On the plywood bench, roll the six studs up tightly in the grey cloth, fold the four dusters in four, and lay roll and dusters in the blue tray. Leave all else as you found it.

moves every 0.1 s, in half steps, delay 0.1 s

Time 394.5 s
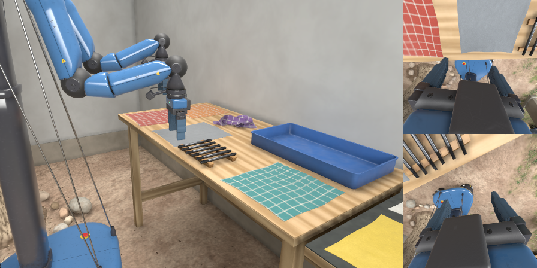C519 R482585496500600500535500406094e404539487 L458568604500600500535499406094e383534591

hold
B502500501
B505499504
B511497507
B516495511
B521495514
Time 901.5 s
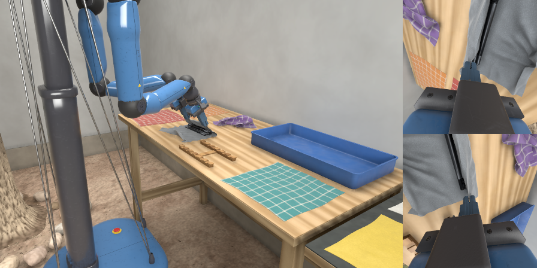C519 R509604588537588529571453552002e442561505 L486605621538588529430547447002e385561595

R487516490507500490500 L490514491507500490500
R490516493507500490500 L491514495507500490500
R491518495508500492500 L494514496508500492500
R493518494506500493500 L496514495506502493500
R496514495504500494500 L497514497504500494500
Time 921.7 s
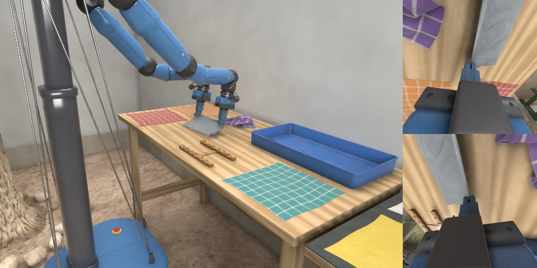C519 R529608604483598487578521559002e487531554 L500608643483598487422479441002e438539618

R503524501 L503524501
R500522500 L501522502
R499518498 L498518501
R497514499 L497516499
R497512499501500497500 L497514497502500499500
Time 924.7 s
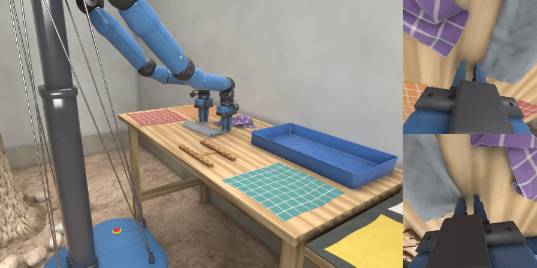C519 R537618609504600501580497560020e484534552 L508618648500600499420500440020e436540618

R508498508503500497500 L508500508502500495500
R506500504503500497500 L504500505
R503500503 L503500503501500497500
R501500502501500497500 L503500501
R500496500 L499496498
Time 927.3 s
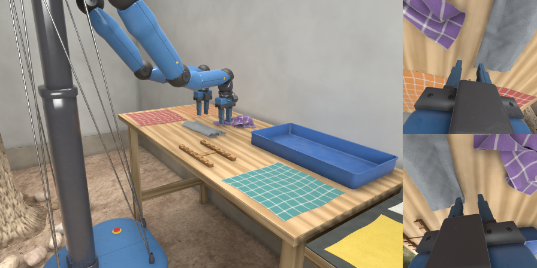C519 R534607608503600502580496560036e480540547 L506608647500600500420500440036e432544615

R479500492 L489498479
R476500491499498503504 L488500477497500499505
R474500492 L487500475
R474502490501500502505 L484502474500500500505
R472502491501500502500 L483502472499500498500
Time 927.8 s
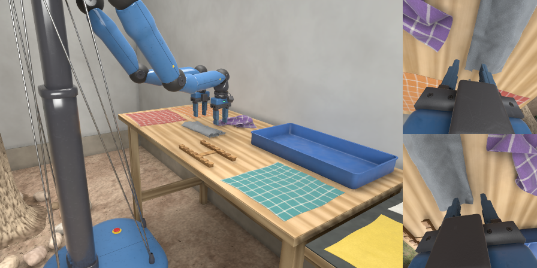C519 R528608606502600502580497560052e476544544 L502607640501600499420500440052e428547612

R469500489501500502505 L483502470497500499505
R469498489499500503500 L483500470
R471500489499498503504 L483500472500498500504
R472500491 L482500473
R471502489501500502504 L483500472499500498504
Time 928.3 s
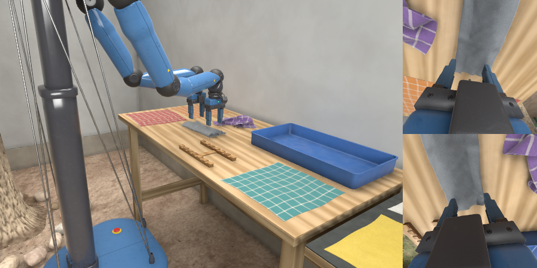C519 R520608603500600502579498561062e470548540 L497608633501600498421500439061e422551608

R474500490501500502500 L484502474
R476500491499500503503 L486500478498500501503
R479500492 L487500480
R482502493501498502500 L490500482
R485500496 L491502484499498498500
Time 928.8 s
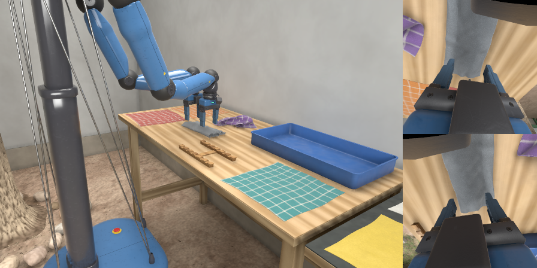C519 R513608601499600502579500561069e466552536 L493608626502600498421500439068e417554605

R488500497 L493500488
R492500497
L499500498
hold
hold
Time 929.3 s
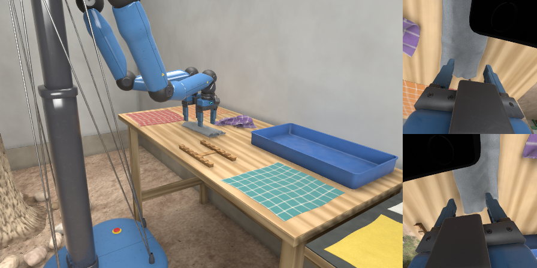C519 R511608600498600503579500562069e464553534 L492608624503600497421500438068e414555603

hold
hold
R500502500 L500502500
R500506500 L500506500
R500510500 L500510500
R500514500 L500514500
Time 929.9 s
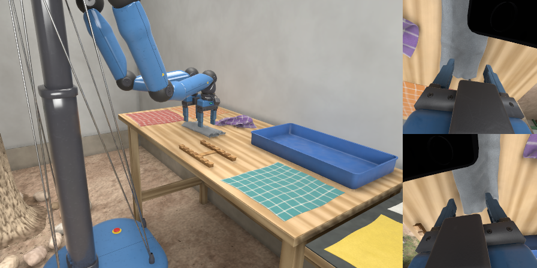C519 R511609600498600503579500562069e464553534 L492609624502600497421500438068e414555603

R500516500 L500516500
R500516500 L500516500
R500514500 L500514500
R500514500 L500514500
R500514500 L500514500
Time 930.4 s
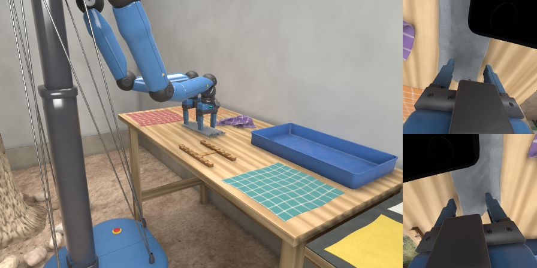C519 R511613600498600503579500562069e464553534 L493613624502600497421500438068e414555603

R500512500 L500512500
R500508500 L500510500
R499508498 L499508498
R498508501 L500506500
R498508501 L500508500
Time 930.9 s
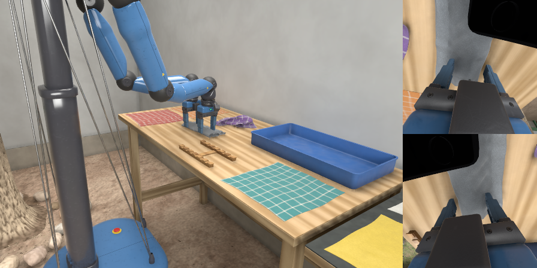C519 R511616600498600503579500562069e464553534 L493617624502600497421500438068e414555603

R500508500 L500508500
R500508500 L500506500
L500504500
R500502500 L500502500
hold
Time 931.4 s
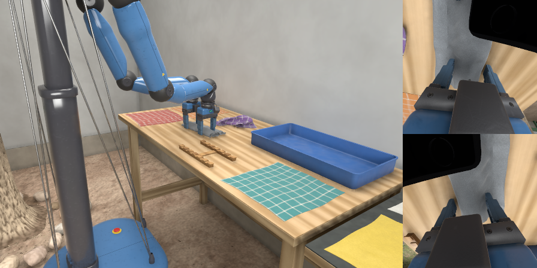C519 R511618600498600503579500562069e464552535 L493619624502600497421500438068e415555604

hold
hold
hold
hold
hold
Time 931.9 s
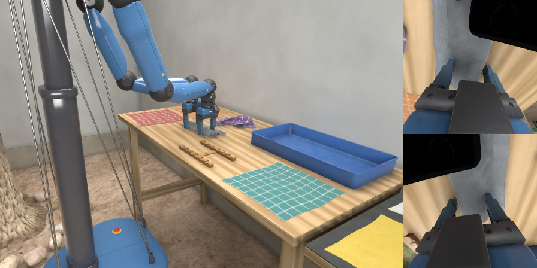C519 R511619600498600503579500562069e464552535 L493619624502600497421500438068e415555604

hold
hold
R499500498500500500496 L500500500500500500496
hold
R500502500500500500492 L500500500500500500492
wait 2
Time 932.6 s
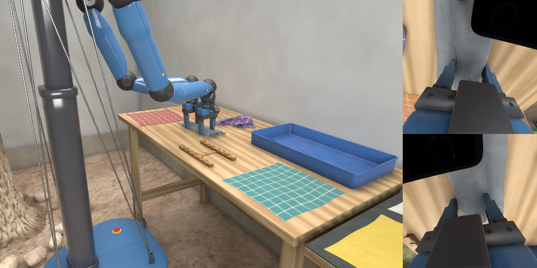C519 R511619600498600503579500562061e464552534 L493619624502600497421500438060e415555604

hold
R500500500500500500496 L499500498500500500495
hold
hold
hold
R499500498500500500494 L498500501500500500496
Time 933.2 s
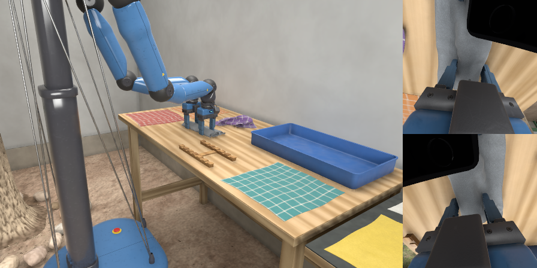C519 R511619600498600503579499562057e464552534 L493619624502600497421500438055e414555603

hold
L500500500
hold
R498500501498500501497 L500500500500500500497
hold
R500500500501500502496
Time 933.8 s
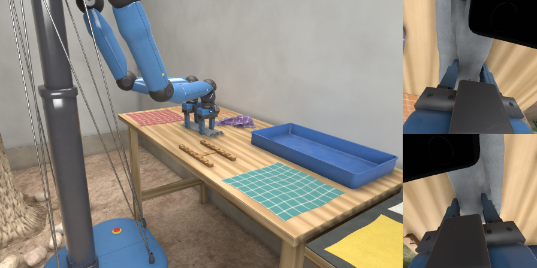C519 R511619600498600503579500561050e464552535 L492619624502600497421500438050e414555603

R500500500501500502504 L500500500500500500493
R500500500500500500500
hold
L500500500
hold
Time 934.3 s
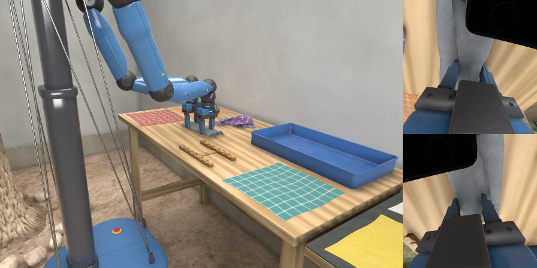C519 R511619600498600502579500561050e465552535 L492619624502600497421500438049e414555603

R499504498500500500508
R500502500
hold
R500500500
hold
L500500500500500500503
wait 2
R500500500500500500496 L500500500500500500497
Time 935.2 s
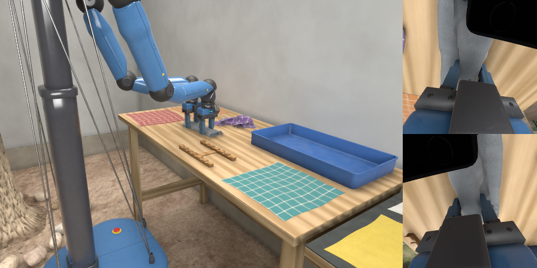C519 R511619600498600503579500561045e464552535 L492619624502600497421500438043e415555604

hold
R500500500500500500494
hold
hold
hold
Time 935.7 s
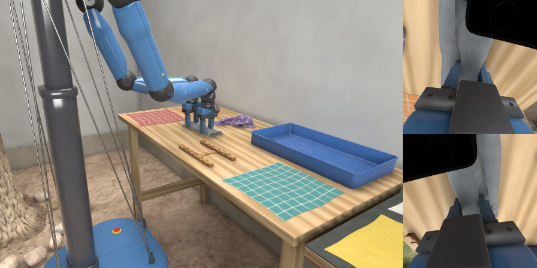C519 R511618600498600503579500561040e464552535 L492619624502600497421500438041e415555603

L500500500500500500496
R500502500500500500496
hold
hold
R500502500500500500493 L501500502500500500492
hold
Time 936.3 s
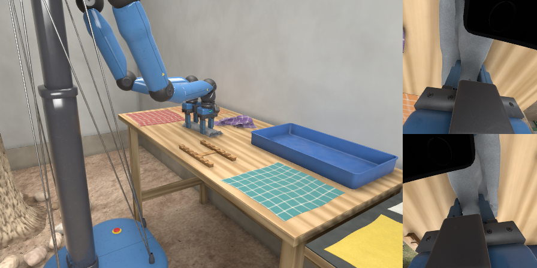C519 R511618600498600503579500561039e464552535 L492619624502600497421500439039e414555603

hold
R500502500500500500490 L500500500500500500490
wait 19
R500500500 L501498502
R500498500
L502496499
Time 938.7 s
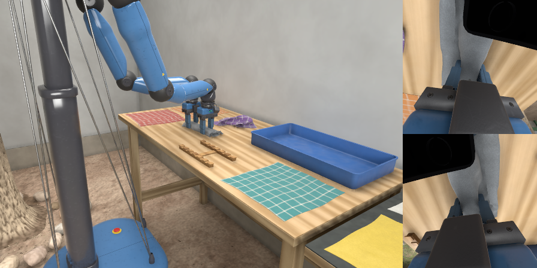C519 R511618600498600502579500561038e464552535 L492619624502600497421500439038e414555604

R500496500 L500494500
R500494500 L500492500
R500494500 L500492500
R499492498 L500492500
R499490498 L500492500
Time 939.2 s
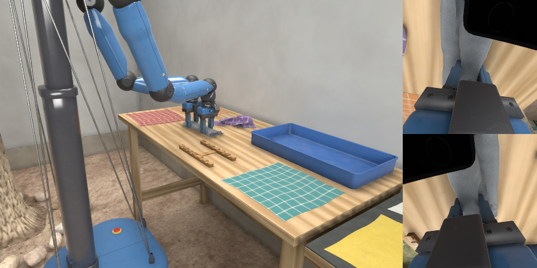C519 R511618600498600502579500561038e464552535 L492618624502600497421500439038e414555603

L500492500
R498492501 L500492500
R498492501 L500492500
R500492500 L500492500
R499492498 L499492498
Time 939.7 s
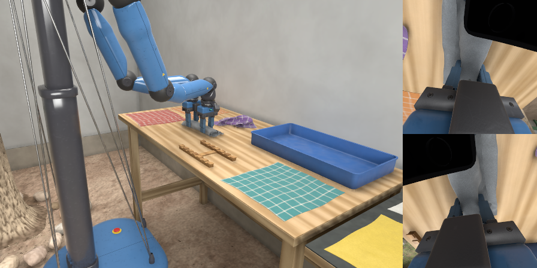C519 R511617600498600502579500561038e464552534 L493617624502600497421500439038e415555604

R497492499 L499492498
R497492499 L499492498
hold
L500494500
R498494501
hold
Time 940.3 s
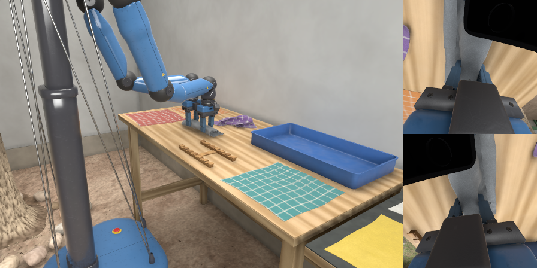C519 R511616600498600502579500561038e464553534 L493616624502600497421500439038e414555603

hold
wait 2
L499496498 B500499500
B500497500
R499496498 B500496500
B500495500
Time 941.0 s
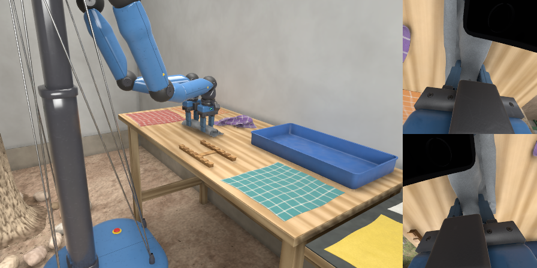C519 R511615600498600502579500561038e465552534 L493616624502600497421500439038e415555603

B499494500
B499493500
R497496499 B500492500
R497494499 L497494499 B500491500
L500494500 B499491500
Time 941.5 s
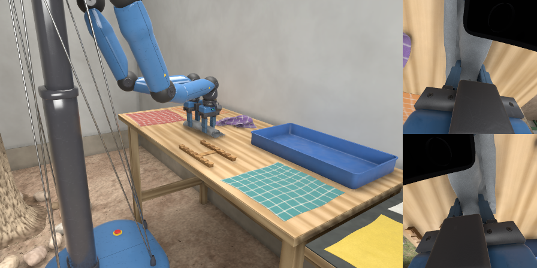C519 R513615596498600502579500561038e466553531 L495615620502600497421500439038e416555600

B499490500
B500490500
B500490500
B499490500
B499490500
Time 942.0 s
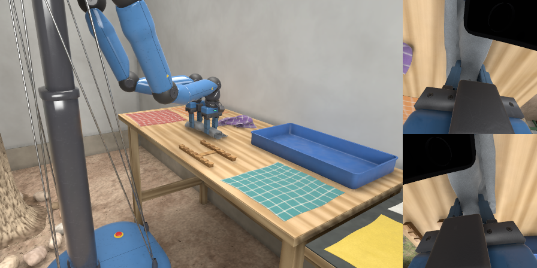C519 R516615591498600503579500561038e469553526 L497615615502600497421500439038e419555595

B499490500
B499491499
B500492500
B500492500
B500493500
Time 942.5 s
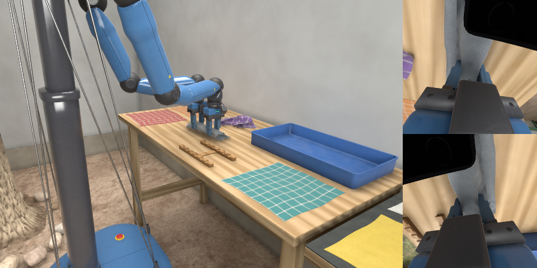C519 R518615587498600503579500561038e471553522 L500615611502600497421500439038e422555591

B499494500
B500495500
B500496500
hold
hold
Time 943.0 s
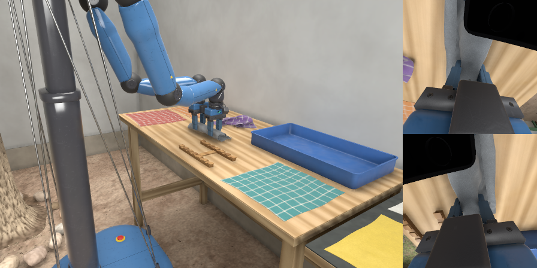C519 R520615584498600503579500561038e473553519 L501615608502600497421500439038e423555588

B500499500
hold
B500497500
B499496500
B499494500
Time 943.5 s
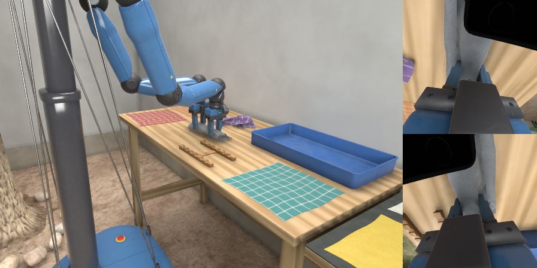C519 R520615584498600502579500561038e473553518 L502615608502600497421500439038e424555587

B500493500
B500492500
B499492500
B499491499
B500491499
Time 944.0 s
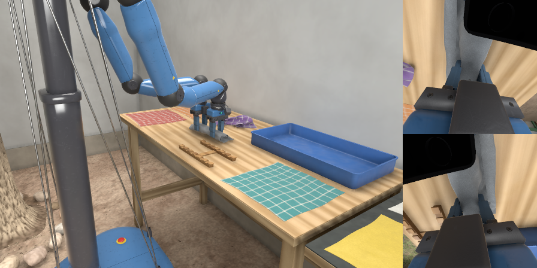C519 R522615580498600502579500561038e475553515 L504615604502600497421500439038e425555584

B500490500
B499490500
B499490500
B500490500
B500490500
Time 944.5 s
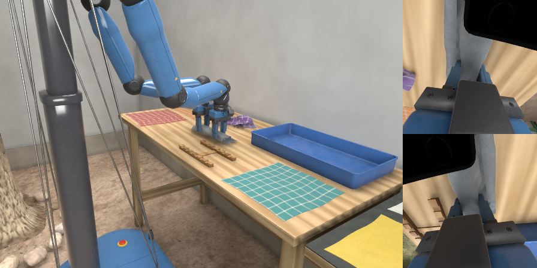C519 R525615575498600502579500561038e478553510 L506615600502600497421500439038e428555579

B499490500
B499491500
B499492500
B500493500
B500493500
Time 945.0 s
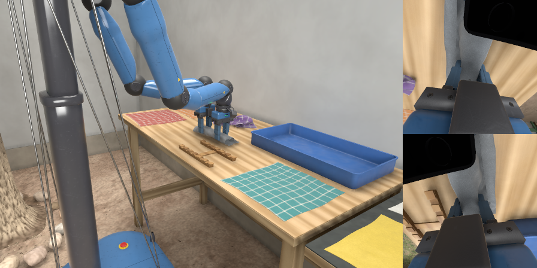C519 R527615570498600503579500561038e480553505 L509615595502600497421500439038e431555575

B500495500
B499496500
B500497500
hold
hold
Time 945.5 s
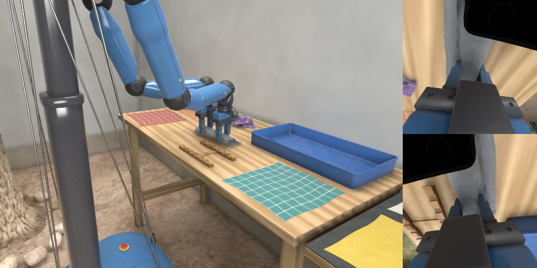C519 R529615568498600503579500561038e482553503 L510615593502600497421500439038e432555572

B500499500
B500497500
B499496500
B499495500
B500494500
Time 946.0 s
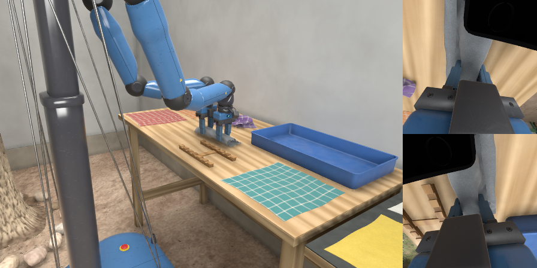C519 R529615568498600502579500561038e482553502 L511615592502600497421500439038e433555571

B500493500
B499492500
B499492500
B500491500
B500490500
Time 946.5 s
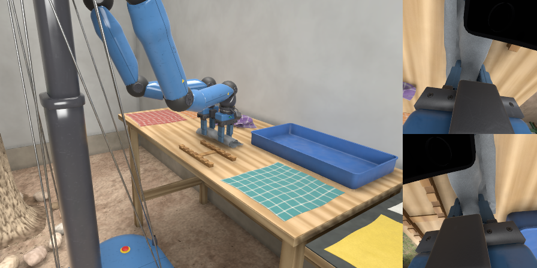C519 R531615564498600502579500561038e484553499 L513615588502600497421500439038e434555568

B499490500
B499490499
B499490499
B500490500
B500490500
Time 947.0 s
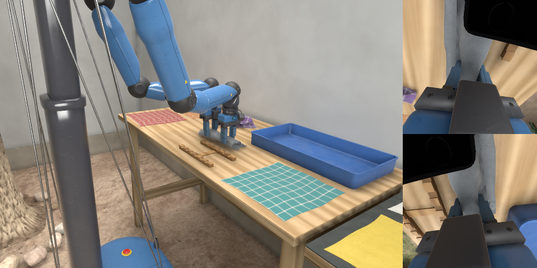C519 R534615559498600503579500561038e487553494 L516615583502600497421500439038e437555563

B500490500
B499491500
B499492500
B499494500
B500495500
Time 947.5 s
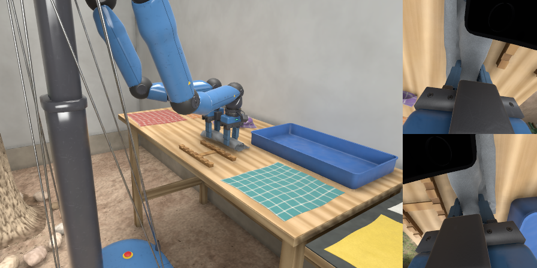C519 R537615554498600503579500561038e489553489 L518615578502600497421500439038e440555558

B500495500
B500496500
hold
hold
B500499500
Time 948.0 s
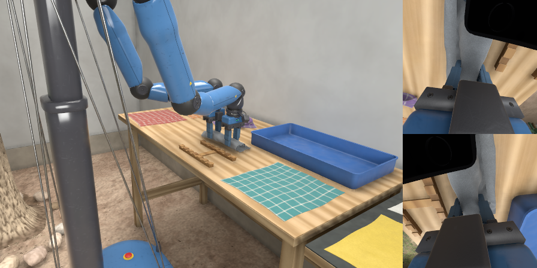C519 R538615553498600503579500561038e490553487 L519615577502600497421500439038e441555557

B500498500
B500497500
B499496500
B499494500
B500493500
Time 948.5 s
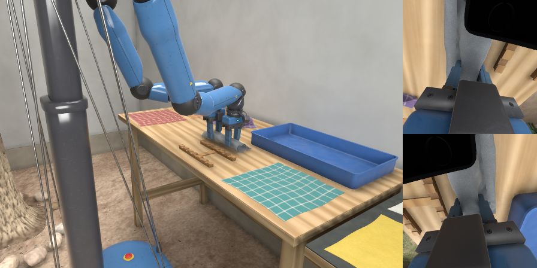C519 R538615551498600502579500561038e491553486 L520615576502600497421500439038e441555555

B500492500
B499492500
B499491500
B500491500
B500490500
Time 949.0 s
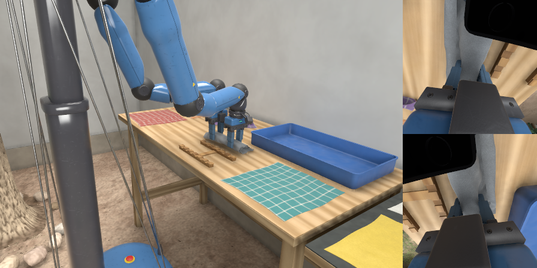C519 R540615547498600502579500561038e493553482 L522615571502600497421500439038e443555552

B499490500
B499490500
B500490500
R497498499500498500490 L497498499500498500490 B500490500
R500500500500500500490 L499502498500498500490 B499490500
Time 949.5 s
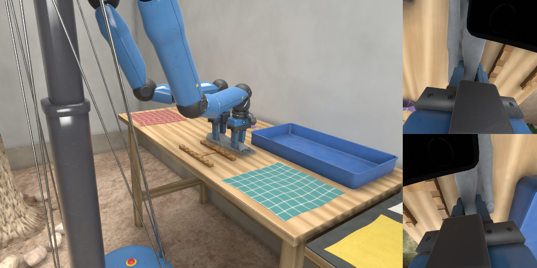C519 R543615543498600503579500561028e496552478 L525615567502600497421500439028e446555547

R500500500500500500490 L499502498500500500490 B499491500
R499500498500500500490 B499492500
R499500498500500500490 L497500499500500500490 B500493499
B500494499
R501506497499500503496 B500495500
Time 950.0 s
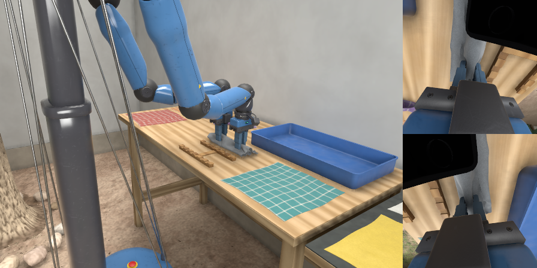C519 R545614539499600503579499561017e498552473 L527614563503600498421501439020e449555543

B499496500
R500506496498500501500 B500497500
L499508498498500501490
B500496500
L499510498498500501495 B499490499
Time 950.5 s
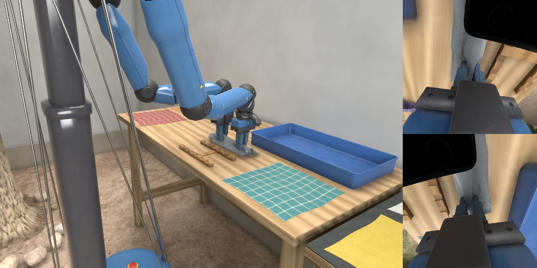C519 R546614537498600503579499561016e499552472 L528613561502600498421501439017e450555541

L500510496 B499484500
B499487500
hold
hold
hold
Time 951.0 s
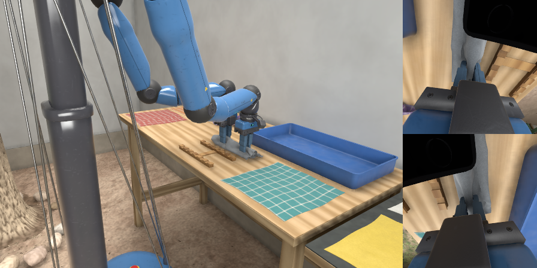C519 R549614531498600504579499561016e502552467 L531613555502600498421500439017e452555536

hold
hold
hold
hold
hold
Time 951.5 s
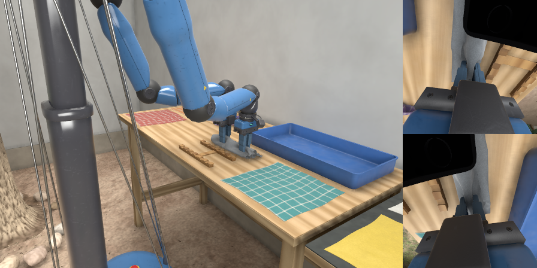C519 R549614532498600503579500561016e502552467 L530613556502600497421500439017e452555536

hold
R501498502500500500500 L501498502500500500500
hold
hold
hold
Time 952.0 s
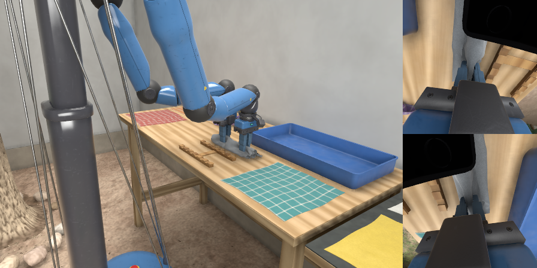C519 R549614533498600503579500561015e502553467 L531613557502600498421500439016e452555536

hold
hold
hold
hold
hold
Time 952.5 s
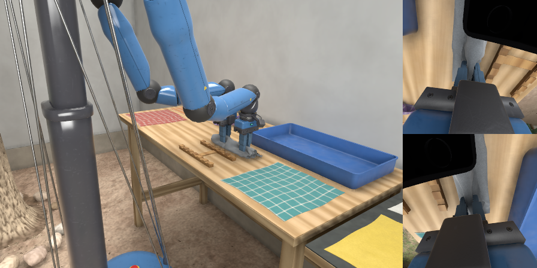C519 R549614533498600503579500561015e502552467 L530613557502600498421500439016e452555536

hold
hold
hold
hold
hold
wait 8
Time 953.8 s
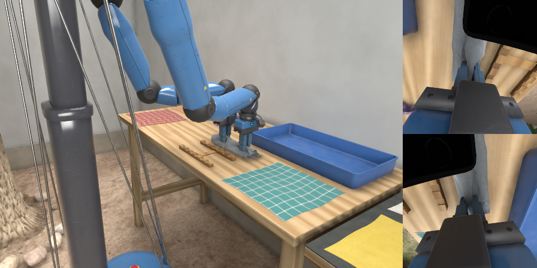C519 R549614533498600503579500561015e502552467 L530613557502600498421500439016e452555536

hold
hold
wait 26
R500500500500500500495 L500502500500500500504
hold
hold
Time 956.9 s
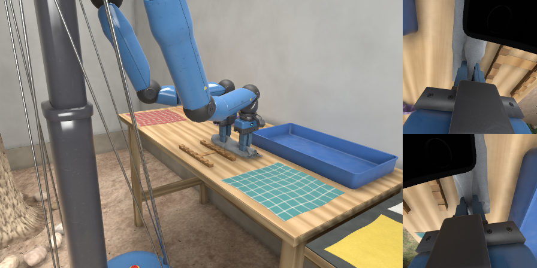C519 R549614533498600503579500561015e502552467 L530613557502600498420500439016e452555536

hold
hold
hold
R499500498500500500490 L499502498500500500490
hold
